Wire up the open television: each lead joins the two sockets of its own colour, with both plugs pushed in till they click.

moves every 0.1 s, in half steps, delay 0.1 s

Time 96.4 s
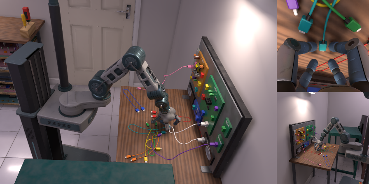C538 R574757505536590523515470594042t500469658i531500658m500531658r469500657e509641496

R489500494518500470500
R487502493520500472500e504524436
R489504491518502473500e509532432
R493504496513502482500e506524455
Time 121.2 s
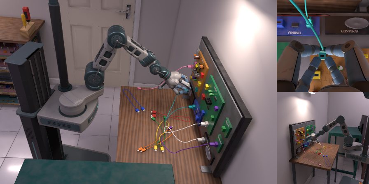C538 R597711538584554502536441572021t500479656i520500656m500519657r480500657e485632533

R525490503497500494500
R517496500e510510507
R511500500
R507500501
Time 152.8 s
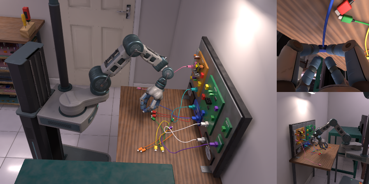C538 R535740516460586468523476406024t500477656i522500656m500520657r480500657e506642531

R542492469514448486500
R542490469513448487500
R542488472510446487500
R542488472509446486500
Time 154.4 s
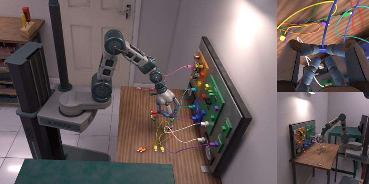C538 R570727495548586482587455518024t500477656i522500656m500520657r480500657e483626505

R525470483483452477500
R528468483483454475500
R538468482483456475500
R552472487482458476500
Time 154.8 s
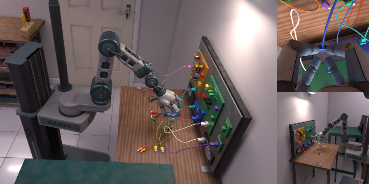C538 R577720491567574491566446552024t500477656i522500656m500520657r480500657e478625498

R566480490487466482500
R572486493492478489500
R568492497496490493500
R555498502
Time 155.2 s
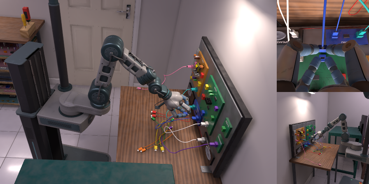C538 R590715489577564502544445571024t500477656i522500656m500520657r480500657e484627490

R531500500500498500500
hold
hold
R500500500
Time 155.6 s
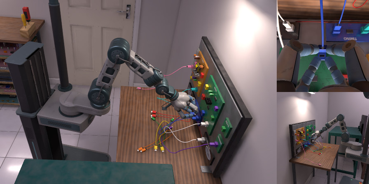C538 R597714489577563503542446573024t500477656i522500656m500520657r480500657e490629490

hold
hold
hold
hold
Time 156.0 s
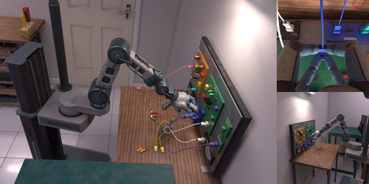C538 R597714489577563503542445573024t500477656i522500656m500520657r480500657e490629490

hold
hold
hold
hold
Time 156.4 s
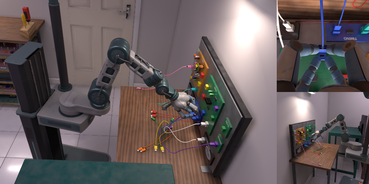C538 R597714489577563503542445573024t500477656i522500656m500520657r480500657e490629490

hold
hold
R517492500499502499500
R531484500497502500500
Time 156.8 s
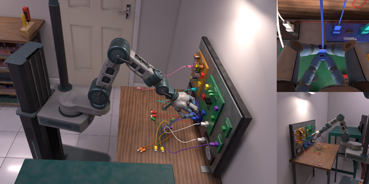C538 R597714489577563503542445573024t500477656i522500656m500520657r480500657e490629490

R534486500
R525494500
R517498500
R511500500
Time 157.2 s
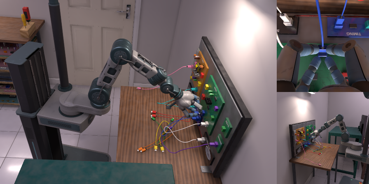C538 R603712489577563502543446573024t500477656i522500656m500520657r480500657e494630490

R508498500
R506498500
R506498500
R508498500
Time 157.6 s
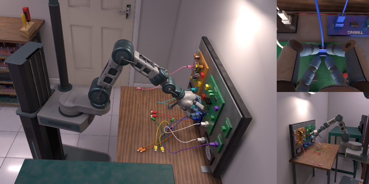C538 R605712489577564502543446573024t500477656i522500656m500520657r480500657e495631490

R511498500
R513498501
R516498501
R517498500
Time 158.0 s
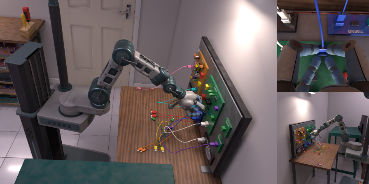C538 R606712489577564501543446573024t500477656i522500656m500520657r480500657e496631490

R520498500
R521498501
R520500500
R521498501
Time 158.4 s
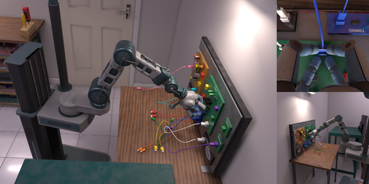C538 R608711489576564501543447573024t500477656i522500656m500520657r480500657e497631491

hold
hold
R508500500t500512495i478500489
R497500500t500504498i492500497
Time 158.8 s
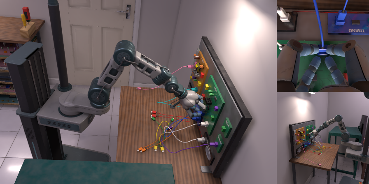C538 R608711489576565501544447573024t500477656i522500656m500520657r480500657e497632491

R497500500t500499500i501500500m500501500r499500500
R493500501t500497500i503500500m500504500r496500500
R469494500t500496500i505500500m500506500r494500500
R443484500t500492500i509500500m500511500r488500500
